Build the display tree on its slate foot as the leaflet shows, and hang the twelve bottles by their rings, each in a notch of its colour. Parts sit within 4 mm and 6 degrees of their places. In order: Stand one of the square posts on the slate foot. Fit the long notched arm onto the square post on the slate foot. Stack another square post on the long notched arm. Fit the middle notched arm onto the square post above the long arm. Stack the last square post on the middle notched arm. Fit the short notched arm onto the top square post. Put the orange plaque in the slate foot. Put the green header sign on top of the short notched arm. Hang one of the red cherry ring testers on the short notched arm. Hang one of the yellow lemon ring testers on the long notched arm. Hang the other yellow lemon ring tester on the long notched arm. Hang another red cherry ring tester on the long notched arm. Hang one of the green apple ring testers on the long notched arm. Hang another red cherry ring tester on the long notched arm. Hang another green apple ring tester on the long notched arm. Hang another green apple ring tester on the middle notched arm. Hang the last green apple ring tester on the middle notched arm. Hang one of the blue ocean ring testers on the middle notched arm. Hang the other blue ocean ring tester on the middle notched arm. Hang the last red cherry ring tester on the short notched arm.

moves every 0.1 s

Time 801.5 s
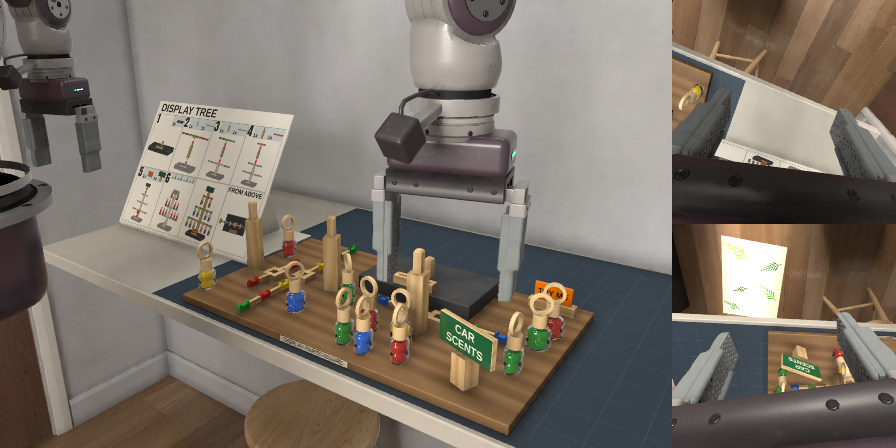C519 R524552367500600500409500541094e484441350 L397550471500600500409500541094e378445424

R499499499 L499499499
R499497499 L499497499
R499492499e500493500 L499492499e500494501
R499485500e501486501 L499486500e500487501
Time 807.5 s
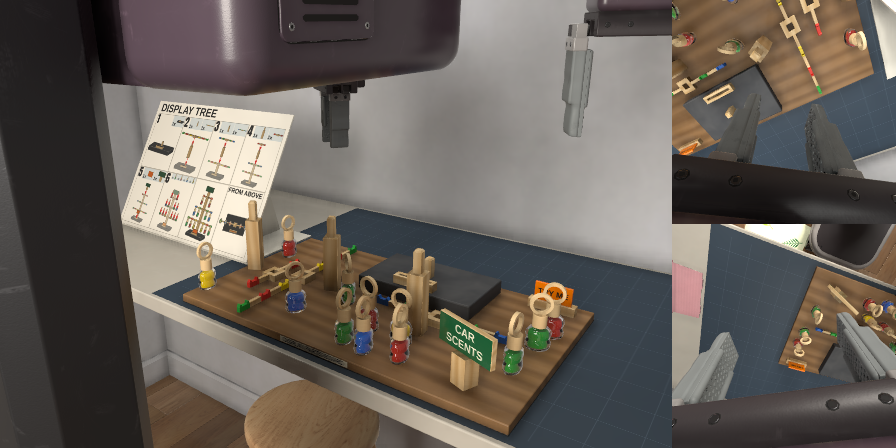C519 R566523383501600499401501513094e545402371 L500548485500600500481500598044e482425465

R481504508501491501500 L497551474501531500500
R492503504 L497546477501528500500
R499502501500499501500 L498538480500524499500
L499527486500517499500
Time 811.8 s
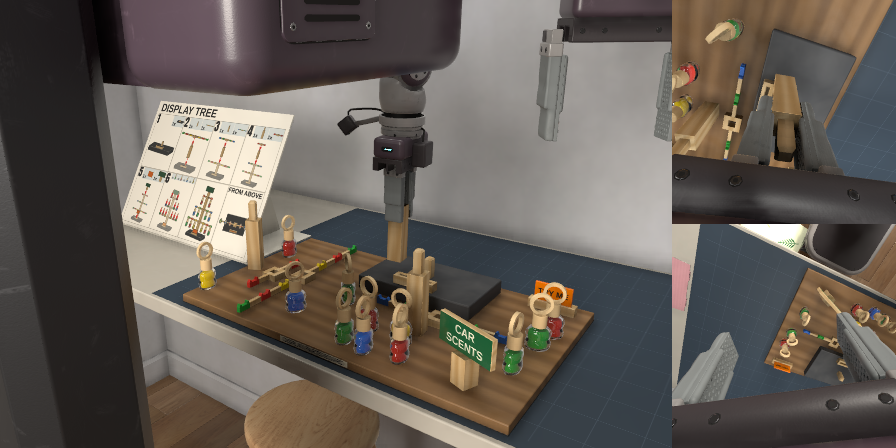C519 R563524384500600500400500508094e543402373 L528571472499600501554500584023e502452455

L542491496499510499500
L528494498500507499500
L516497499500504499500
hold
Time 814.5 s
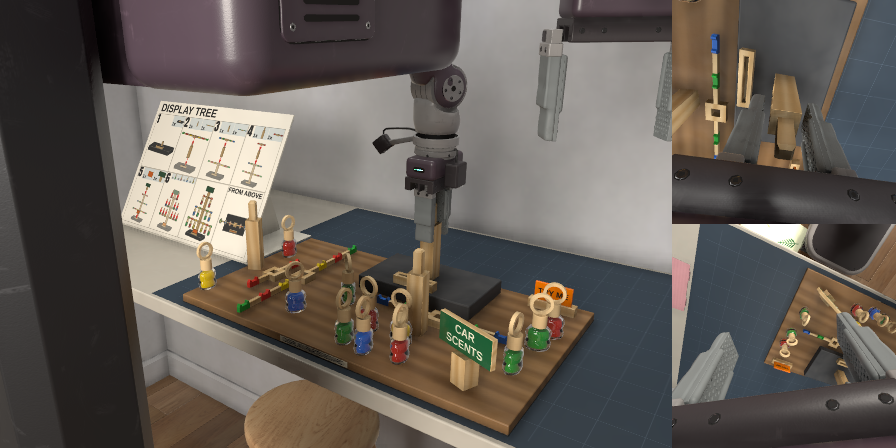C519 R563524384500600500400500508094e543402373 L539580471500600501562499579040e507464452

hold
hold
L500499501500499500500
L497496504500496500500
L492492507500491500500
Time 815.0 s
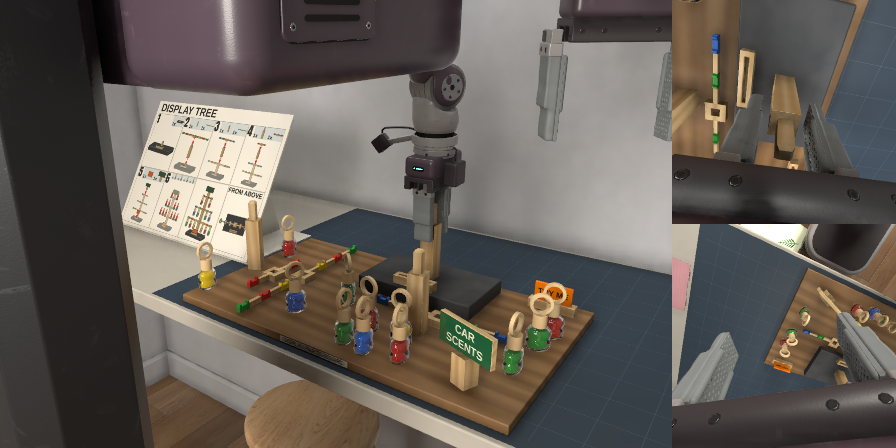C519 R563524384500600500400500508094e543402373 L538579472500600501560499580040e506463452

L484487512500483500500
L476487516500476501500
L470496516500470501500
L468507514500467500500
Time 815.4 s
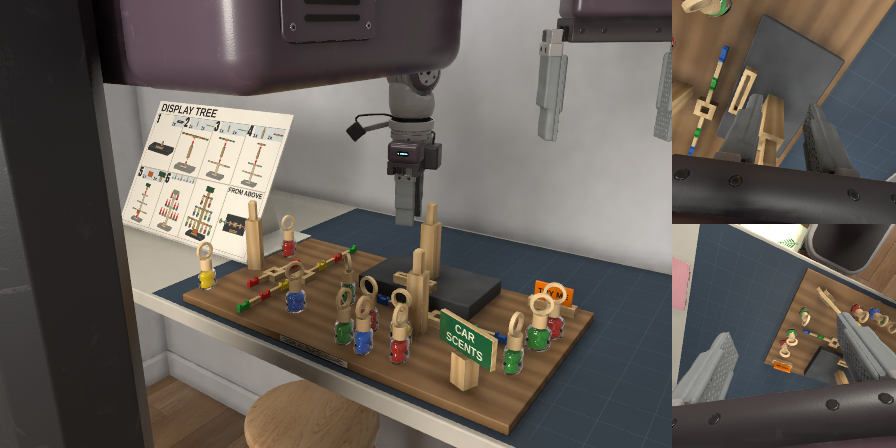C519 R562524384500600500400500508094e543402373 L528575478500600502530498595040e502456458

L466514512499466500500
L466516512500466501500
L466517512500467501500
L467517512500467500500
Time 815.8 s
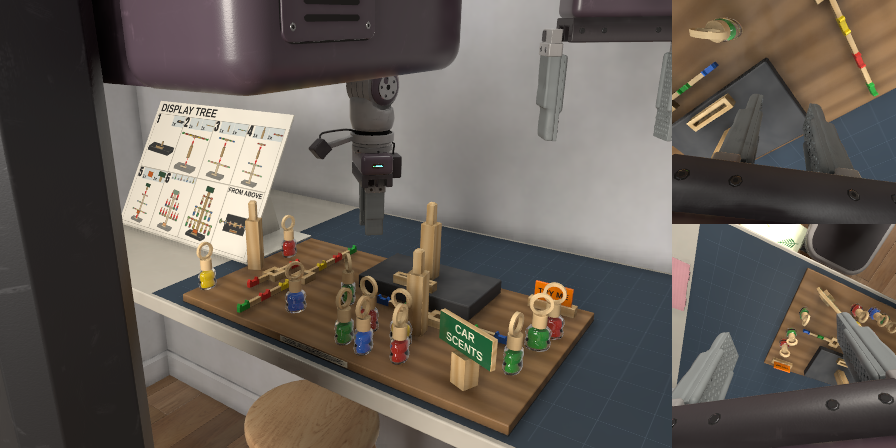C519 R563524384500600500400500508094e543402372 L513581483500600501480499598040e495459465

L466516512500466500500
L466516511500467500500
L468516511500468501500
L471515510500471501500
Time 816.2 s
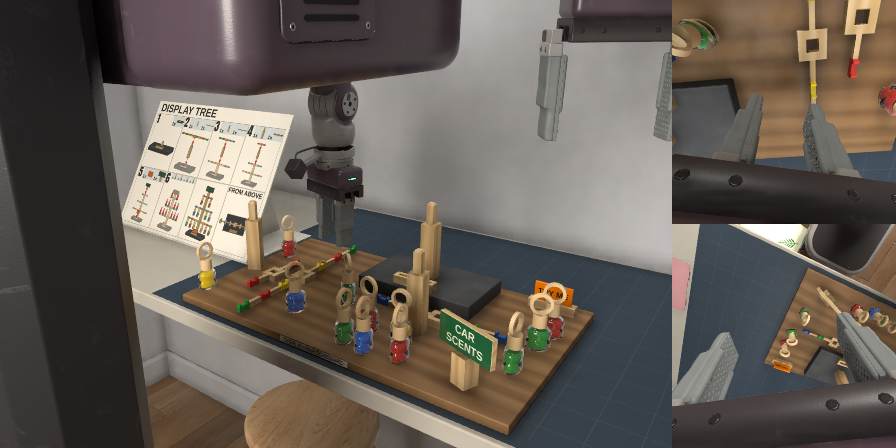C519 R562524384500600500400500508094e543402372 L498588488500600500436500577040e487464472

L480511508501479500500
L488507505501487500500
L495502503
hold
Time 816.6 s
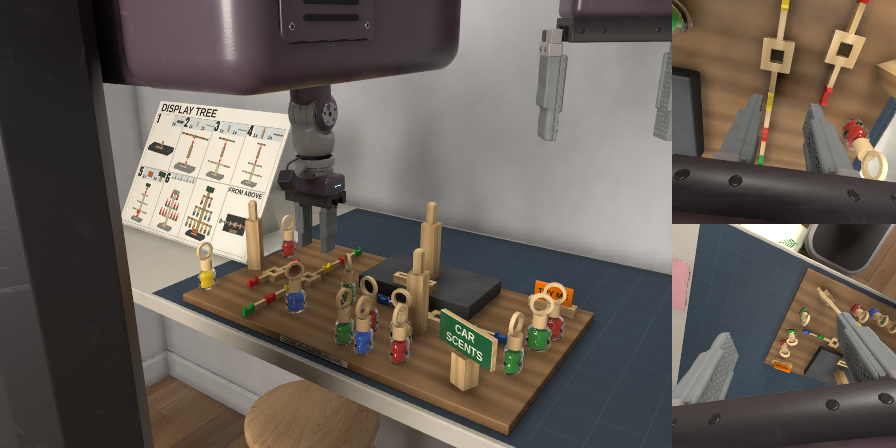C519 R562524384500600500400500508094e543402372 L491591490500600500420500561040e482467475

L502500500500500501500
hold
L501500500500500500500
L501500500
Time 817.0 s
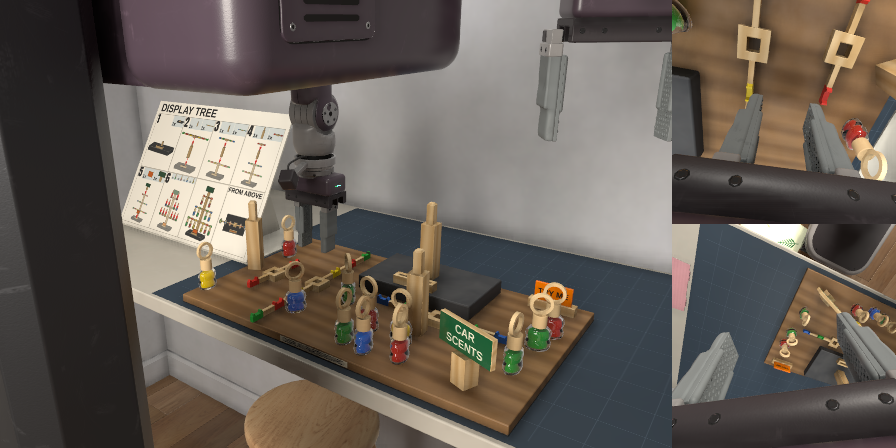C519 R563524384500600500400500508094e543402372 L491591490500600500420500560040e482467475

hold
L502501499500500500483
L504501496
L508500491
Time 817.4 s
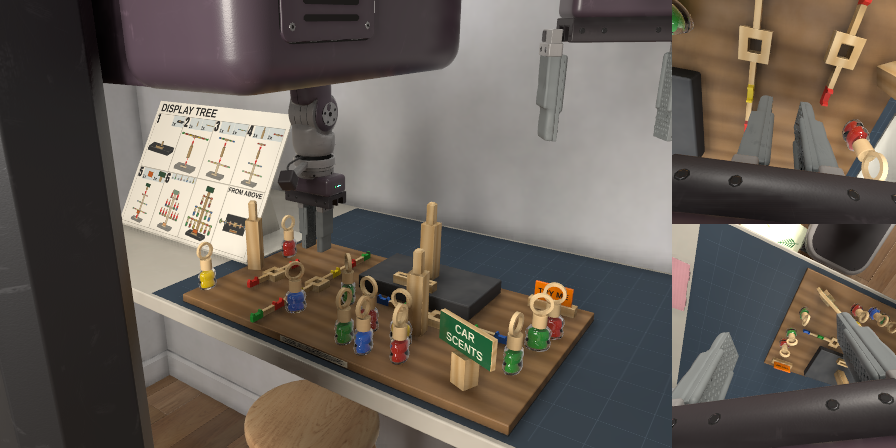C519 R563524384500600500400500508094e543402372 L492591490500600500420500560023e483467475

L512500486
L514503483
L512508485
L508514491
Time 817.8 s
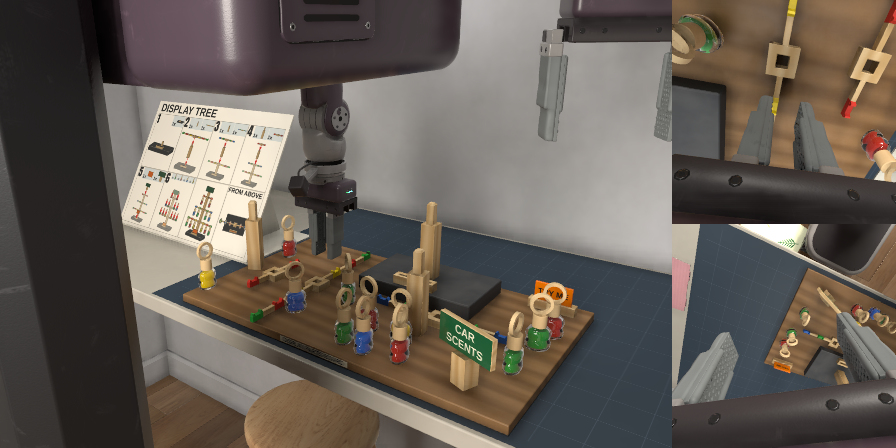C519 R563524384500600500400500508094e543402372 L496593483500600500420500560023e487468471

L505520496
L502522499
L501518500
L501513500
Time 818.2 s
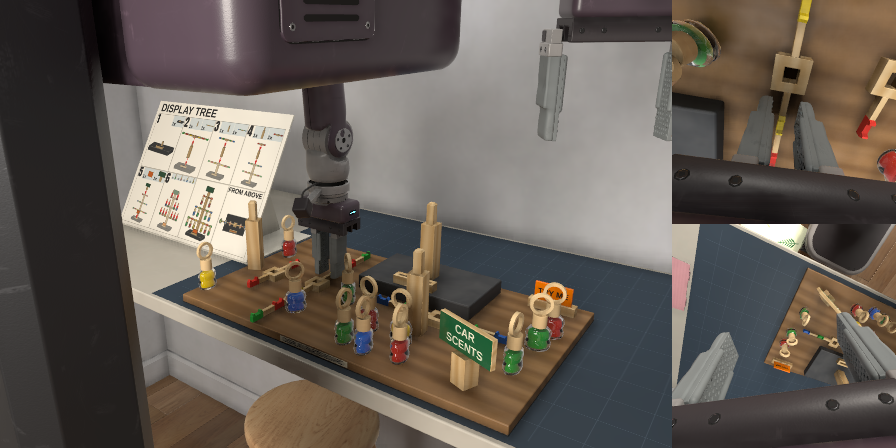C519 R563524384500600500400500508094e543402373 L497601482500600500420500560023e487476470

hold
hold
hold
hold
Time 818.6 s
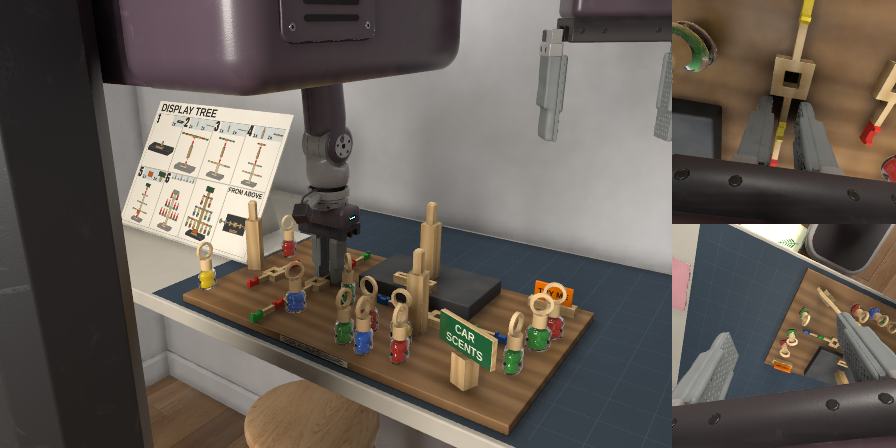C519 R563524384500600500400500508094e543402372 L497602482500600500420500560023e487478469

L501501500500500500477
hold
hold
hold
L502498500
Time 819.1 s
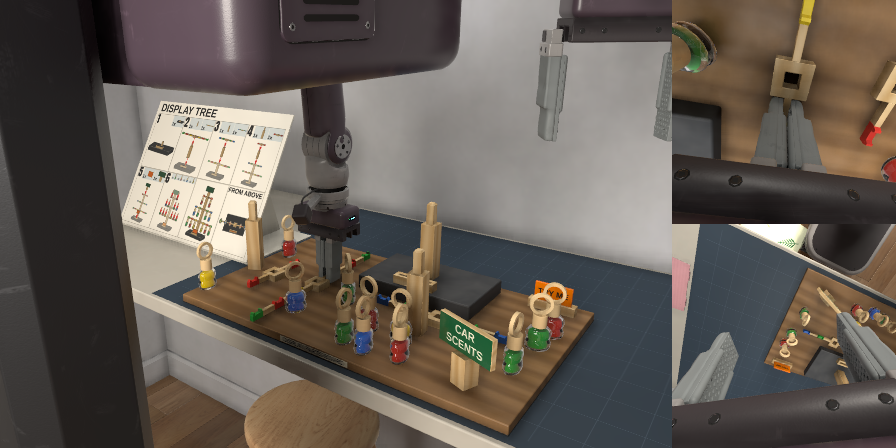C519 R563524384500600500400500508094e543402372 L497603482500600500420500560006e487478469

L502493501
L501485501
L500472502500499501500
L500462506500495501500
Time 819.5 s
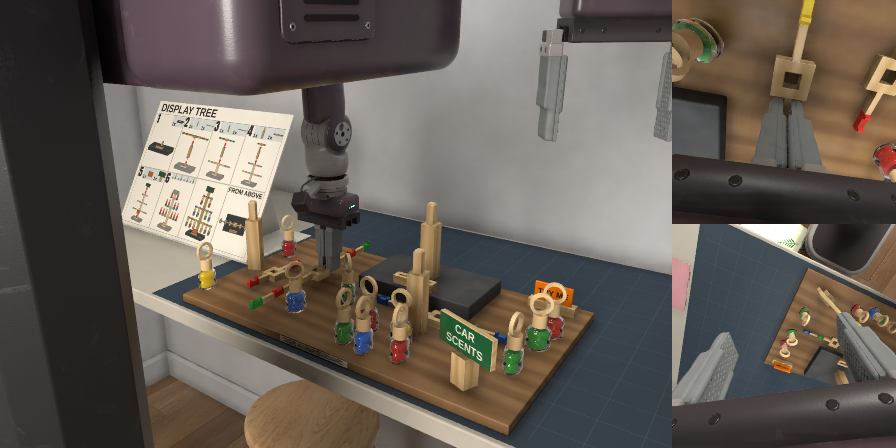C519 R563524384500600500400500508094e543402373 L497596483500600501420500560006e488471470

L499459514499488501500
L498459523499481500500
L497461531500475500500
L498464534500471501500
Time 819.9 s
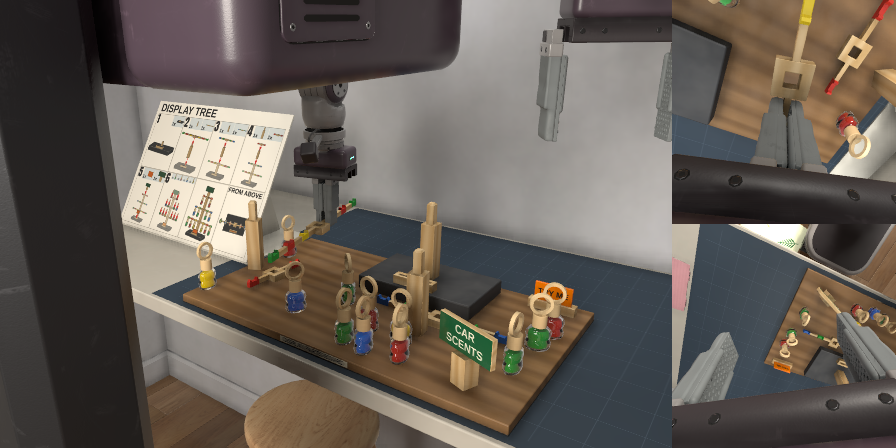C519 R563524384500600500400500508094e543402373 L496578492501600501407500538006e484455474

L503469527499469501500
L511474516500469501500
L521480502500469500500
L529485491500469500500
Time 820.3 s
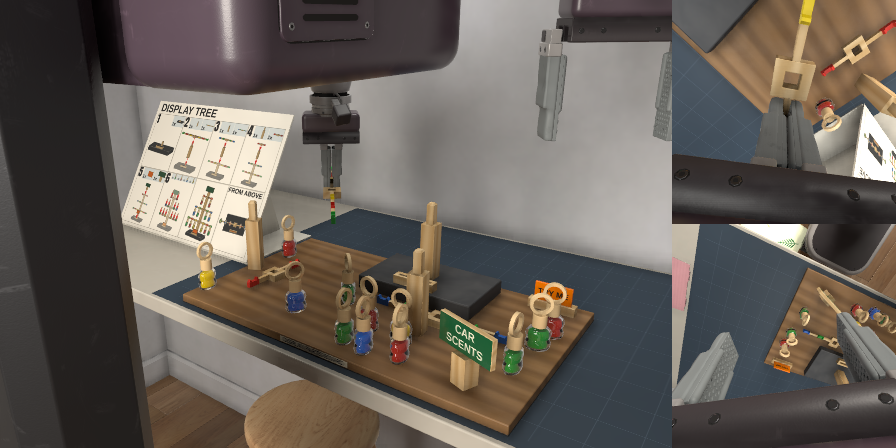C519 R562524384500600500400500508094e543402372 L500566499500600501400500492006e483446474

L536491479500469500500
L542495472500469500500
L544498468499469500500
L544498468499470499500
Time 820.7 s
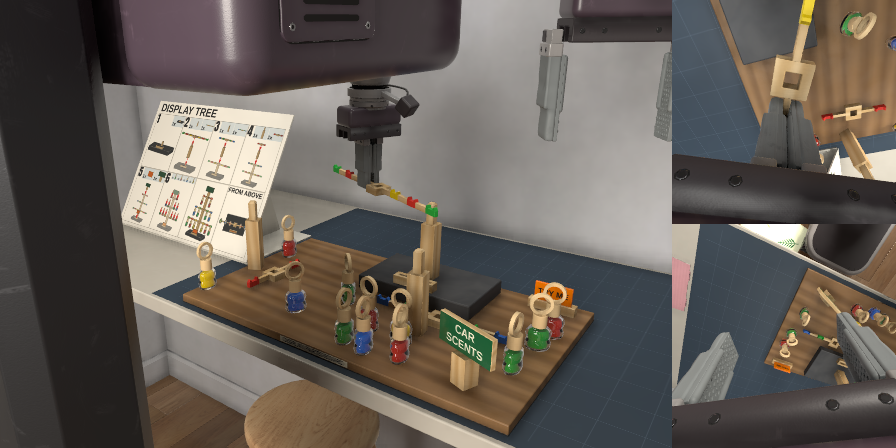C519 R563524384500600500400500508094e543402372 L516563488499600501414500449006e493445464

L540498471500473499500
L533499476500478499500
L523500483499484500500
L514500490499490500500
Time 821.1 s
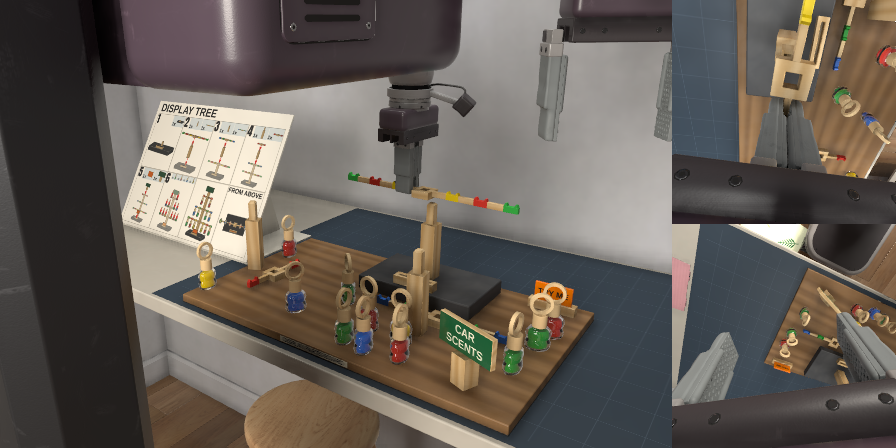C519 R563524384500600500400500508094e543402373 L530563477499600501436500423006e501446456

L508500496
hold
hold
L501501500
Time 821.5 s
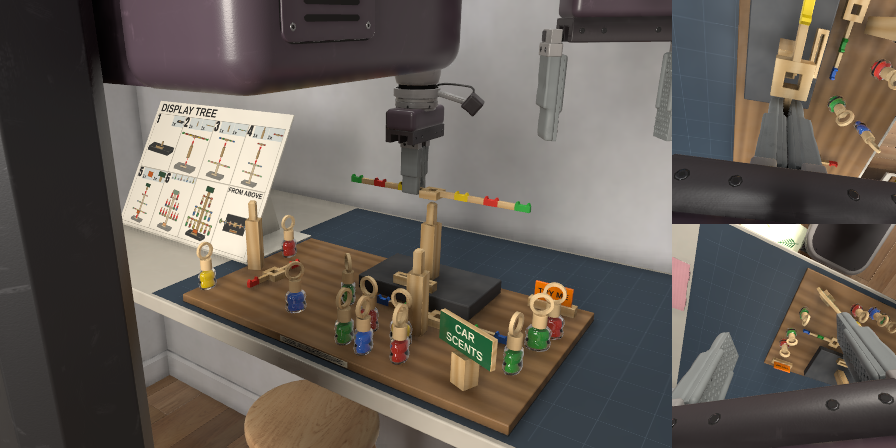C519 R563524384500600500400500508094e543402373 L531562476500600500438500421006e501447455

L502504501501500500500
L503508501
L502511501501500500500
L502513501
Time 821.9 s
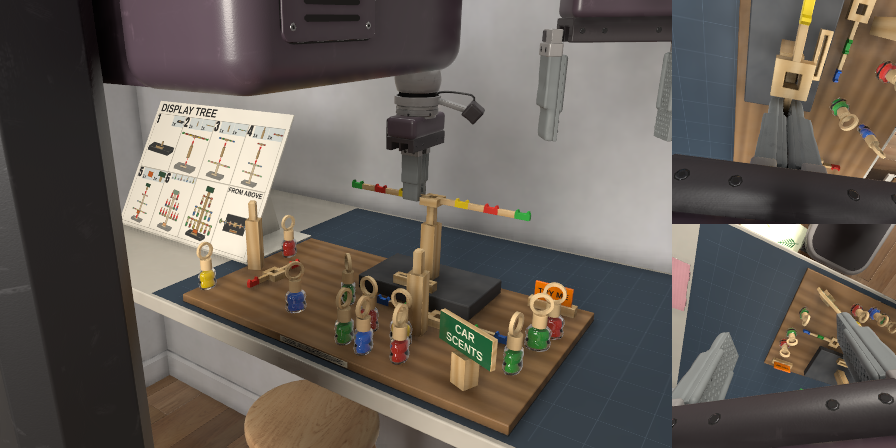C519 R563524384500600500400500508094e543402373 L532566476500600501438501421006e502449455

L501516500
L501518500
L502516500
L502512500
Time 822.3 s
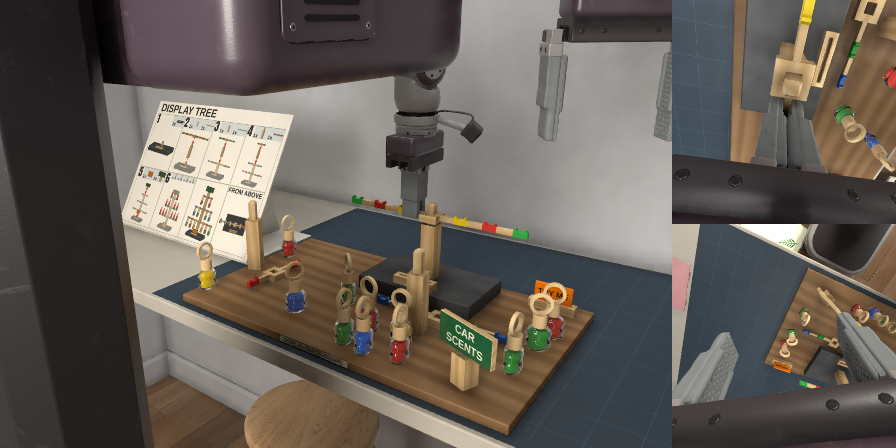C519 R563524384500600500400500508094e543402373 L532573476500600501438501421006e503456456

L502506500
hold
hold
L501502500500500500539
hold
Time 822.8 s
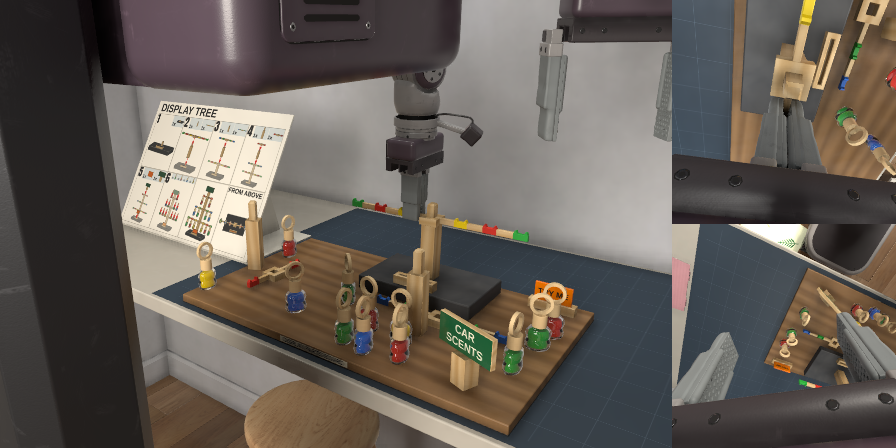C519 R563524384500600500400500508094e543402373 L532573476500600502438501421007e503457456

hold
hold
L502497500500502500500
L502491500500505501500
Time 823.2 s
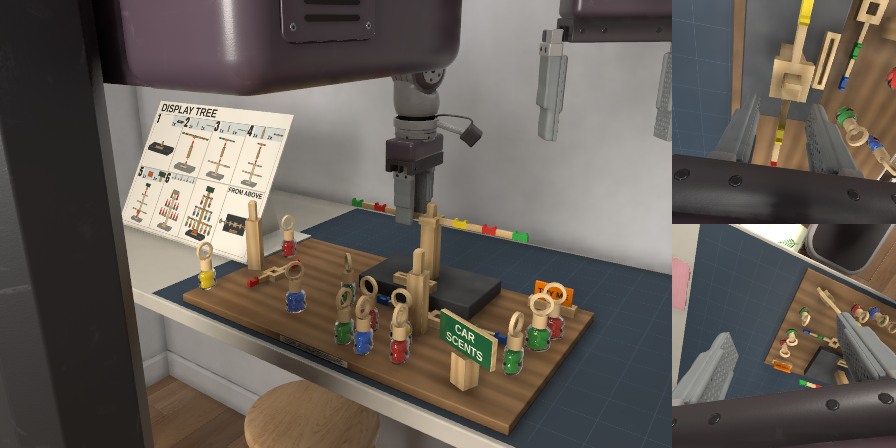C519 R563524384500600500400500508094e543402373 L532573476500600502438501422045e503456456

L502482498500510501500
L502473496500517500500
L501471488500524500500
L500475478499528501500
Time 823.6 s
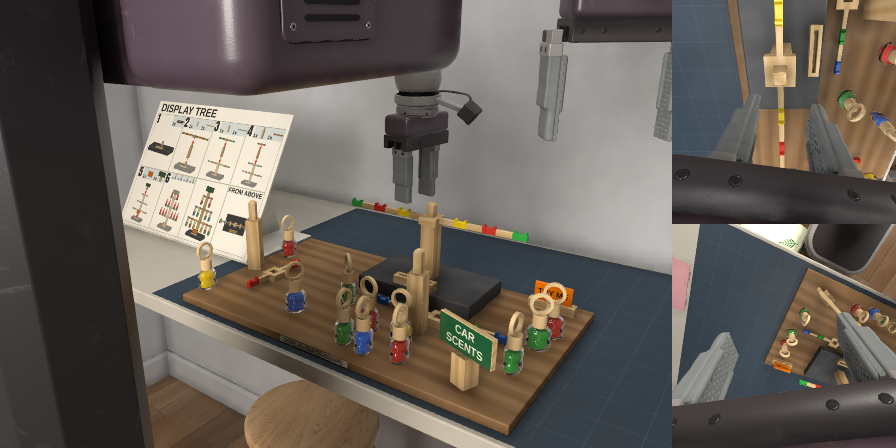C519 R563524384500600500400500508094e543402373 L532563474501600502421502439045e502446454

L499483470499531501500
L499490465499532501500
L498497463499532501500
L499504464500532501500
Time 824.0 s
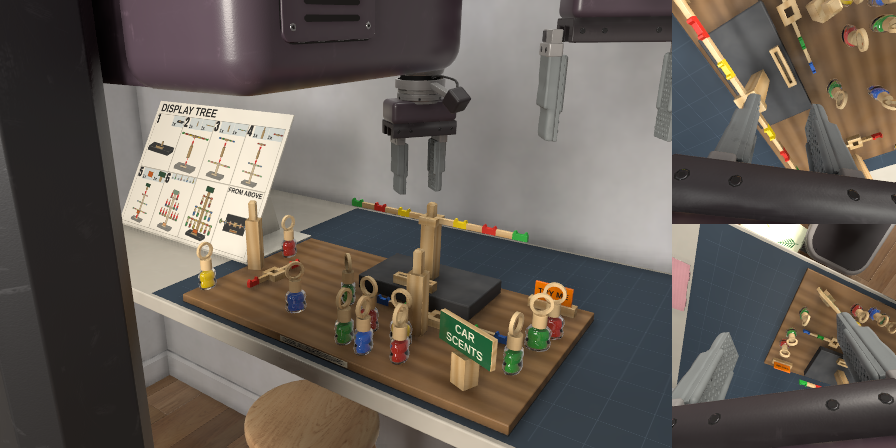C519 R563524384500600500400500508094e543402373 L531558460501600501402501481045e503439445

L498511465499532501500
L498515466499532501500
L498518468499531501500
L499520470499529500500
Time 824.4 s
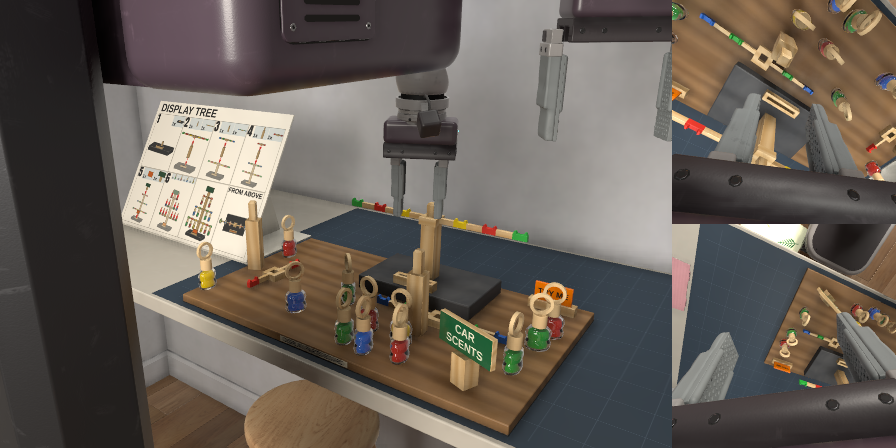C519 R563524384500600500400500508094e543402373 L529563445500600501404500528045e507441436

L499518476499523500500
L500512484500515500500
L501506491500509500500
hold
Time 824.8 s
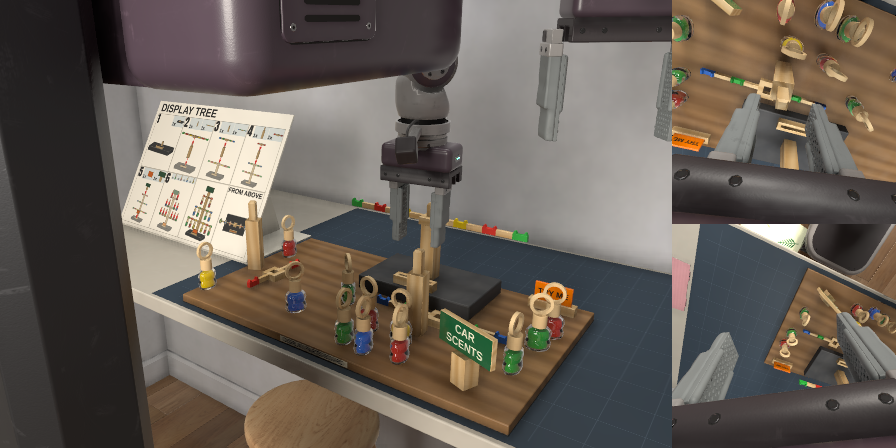C519 R563524384500600500400500508094e543402373 L529569437500600501414500552045e509446431

hold
hold
L502506500
L503512501
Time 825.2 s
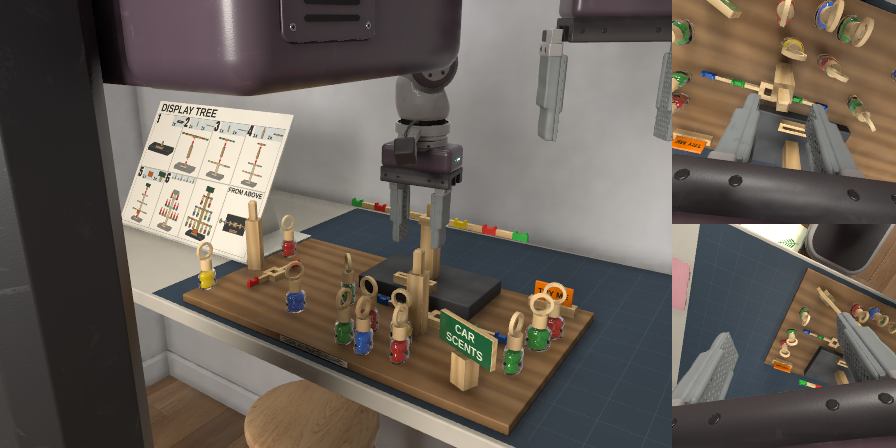C519 R563524384500600500400500508094e543402373 L529570437500600501415500552045e509446431

L503519501499500500500
L502524501
L501527500
L502526500
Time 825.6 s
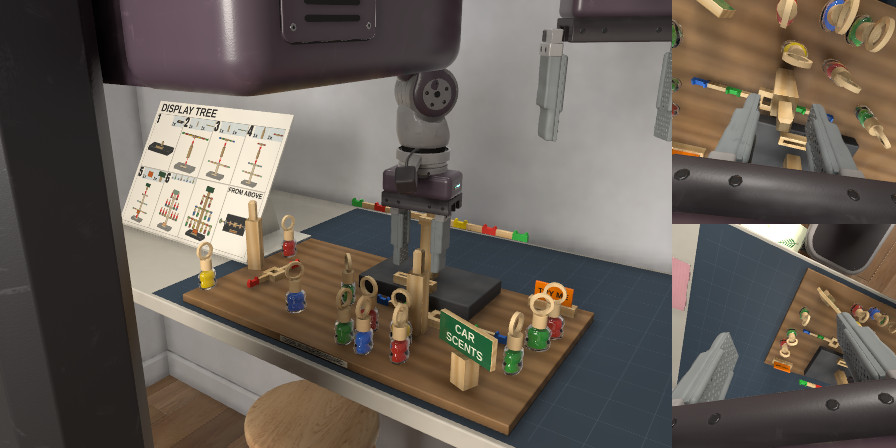C519 R563524384500600500400500508094e543402373 L529579437500600500415500552045e511456432

L502521500
L501515500
L501507500
L501502500
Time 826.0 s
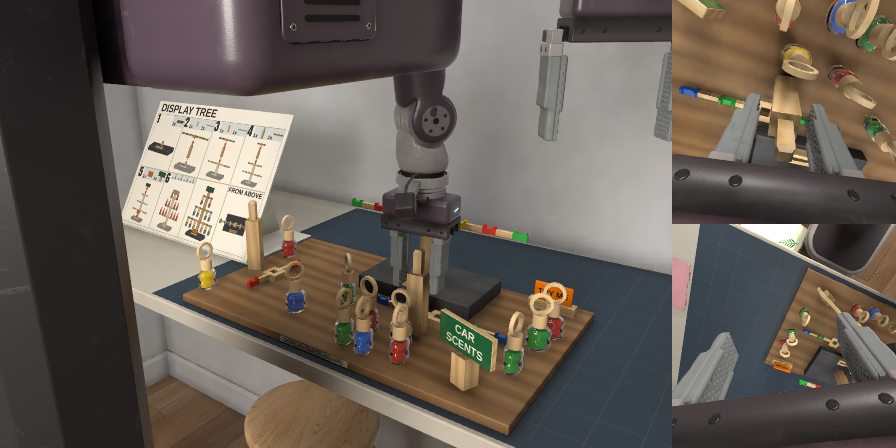C519 R563524384500600500400500508094e543402373 L529586437500600500415500552045e511462432

hold
hold
L502501500500500500460
L501501500500500500460
L501500500500500500469
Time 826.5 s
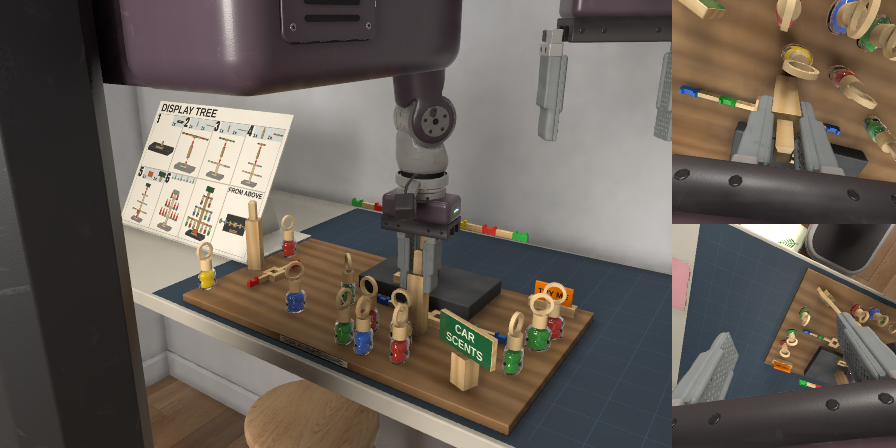C519 R563524384500600500400500508094e543402373 L529586437500600500415500552023e511462432

hold
L502499500
L502493500
L502485502
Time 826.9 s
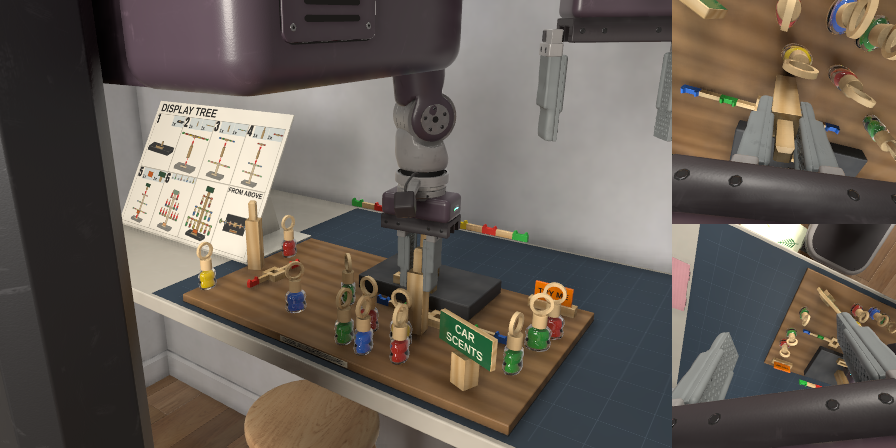C519 R563524384500600500400500508094e543402373 L529585437501600500415501552023e511461432

L503475508500501501500
L506467517500502501500
L510461528500503500500
L512457538500504500500
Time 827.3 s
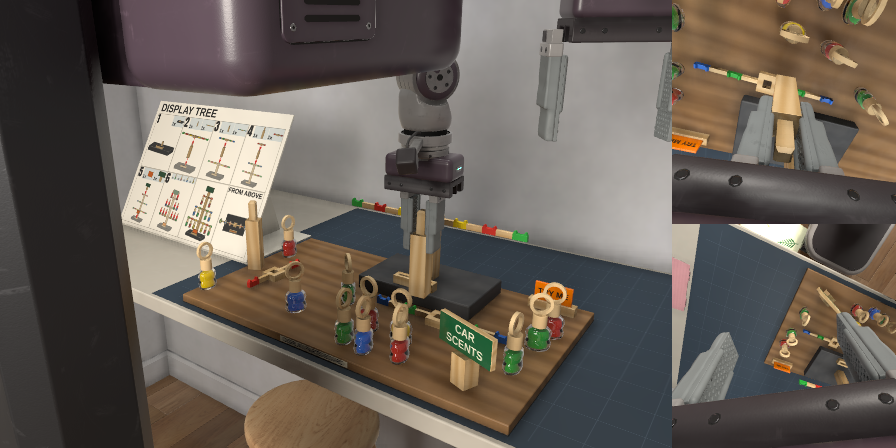C519 R563524384500600500400500508094e543402373 L531571444501600500416501555023e509449437

L513455543500504501500
L514455544500503501500
L513457541500503501500
L513461538500503501500
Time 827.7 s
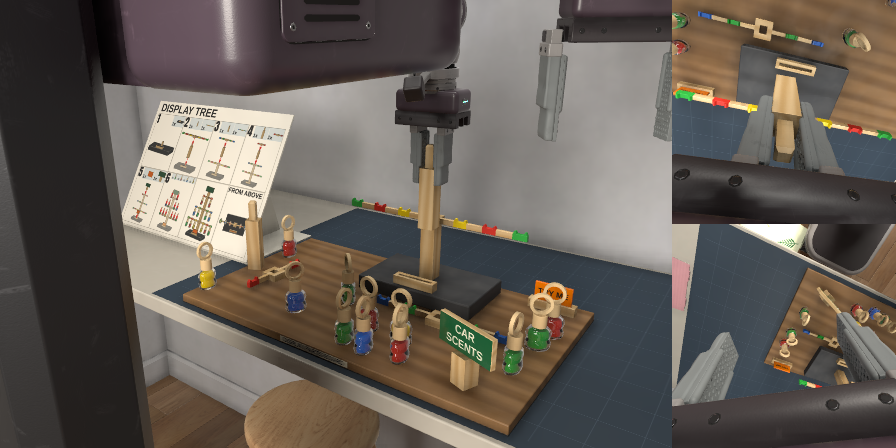C519 R563524384500600500400500508094e543402373 L536552462501600499419501559023e503436445

L510472529500503501500
L508483520
L505498510501501500500
L503507504
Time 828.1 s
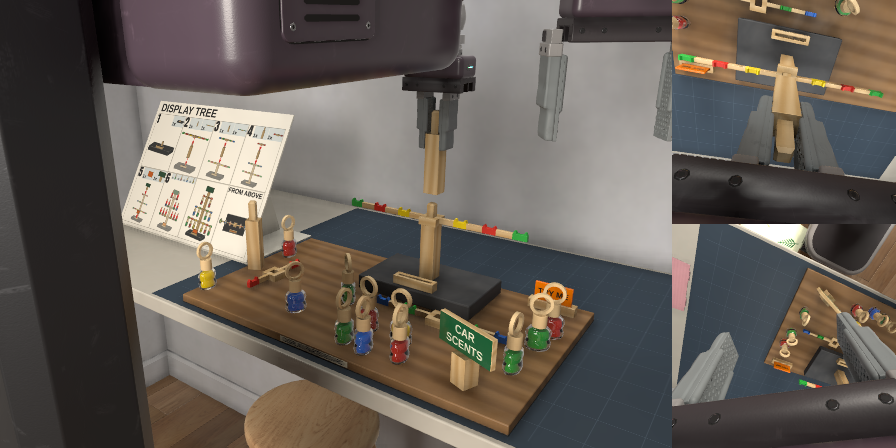C519 R563524384500600500400500508094e543402373 L538544471500600499421500561023e501434449

L502507501
hold
L501501500
hold
hold
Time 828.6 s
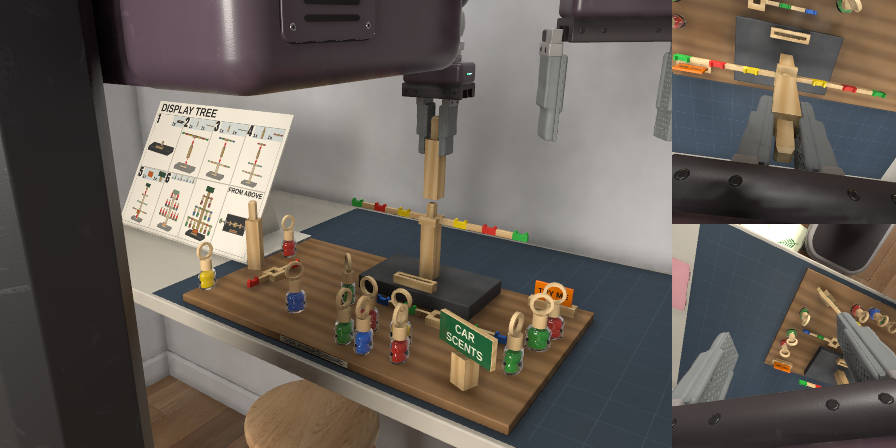C519 R563524384500600500400500508094e543402373 L538546471500600500421500562023e501435449

L501503501
L501506501
L501509501
L501510501
